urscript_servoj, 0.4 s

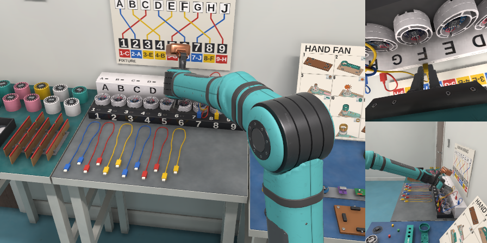R joints 7 14 100 -76 26 89, 924 -209 903, 70 -53 -48, 60 80 0, 13. Base. Camera -111 387 1607, 70 -39 -59, -49 -87 0
servoj([0.1295, 0.2522, 1.7530, -1.3220, 0.4616, 1.5596])
rq_move(225)
set_base([0.000, 0.000, 0.0000])

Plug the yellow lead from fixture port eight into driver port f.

servoj([0.1286, 0.2515, 1.7538, -1.3338, 0.4638, 1.5682])
rq_move(196)
set_base([0.000, 0.000, -0.0003])
